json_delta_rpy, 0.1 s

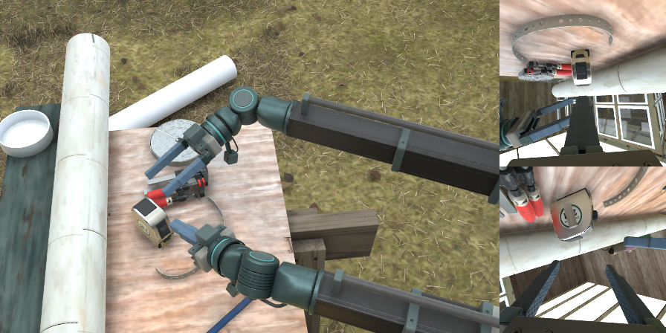R 934 35 139, 46 84 -29, -76 54 37, 80. L 861 109 119, 85 -38 -37, 40 92 -1, 0. Camera 496 651 1070, 23 -59 -77, -93 -36 0

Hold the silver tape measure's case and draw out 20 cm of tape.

{"right": {"position": {"x": 0.2, "y": -0.3, "z": -5.7}, "rotation": {"roll": 0.2, "pitch": -0.1, "yaw": 0.0}}, "left": {"position": {"x": -0.1, "y": 0.0, "z": -5.1}, "rotation": {"roll": -0.2, "pitch": -0.4, "yaw": 0.0}, "grip": 0.01}}
